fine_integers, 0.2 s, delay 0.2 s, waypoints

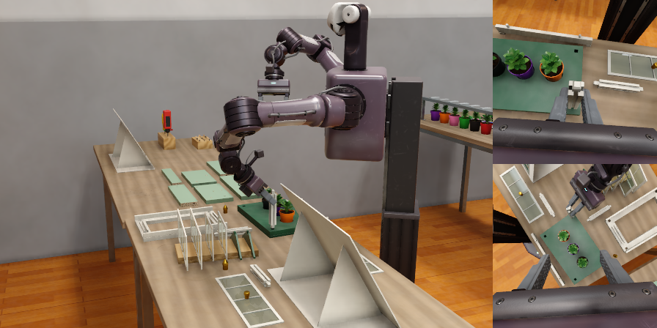R 334 -95 393, -3 33 -94, 100 10 0, 74. L 311 56 129, -57 -41 -72, -58 81 0, 19. Base. Camera -29 1832 732, 22 -94 -26, -97 -23 -1
33423,-9538,39267,-19292,-21229,-3312,7439,31142,5583,12922,7306,-22745,2993,1939,0,0,0

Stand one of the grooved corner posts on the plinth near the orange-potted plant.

33427,-9523,39246,-19263,-21171,-3376,7439,31066,5573,11961,7277,-22625,3007,0,-36,-3,6
